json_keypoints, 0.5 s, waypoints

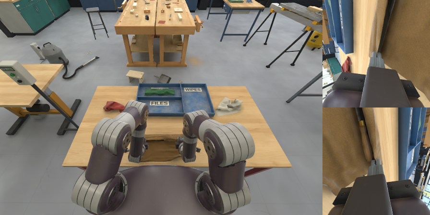R 387 -130 841, 71 6 -70, 70 0 71, 3. L 382 122 843, 70 -6 -71, -71 1 -70, 2. Base. Head 0 52. Camera 17 0 1683, 61 0 -79, 0 -100 0
{"right": {"points": [301.4, -137.7, 925.5, 378.8, -129.9, 833.4, 394.6, -130.1, 849.5]}, "left": {"points": [297.9, 128.7, 928.2, 374.4, 121.6, 835.3, 390.1, 121.5, 850.9]}, "base": [0.0, 0.0, 0.000], "head": [0.000, 0.909]}

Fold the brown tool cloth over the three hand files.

{"right": {"points": [294.3, -137.7, 925.7, 370.7, -130.0, 832.6, 388.5, -130.1, 850.6]}, "left": {"points": [291.8, 129.6, 926.4, 367.5, 122.6, 832.6, 384.9, 122.4, 849.9]}}
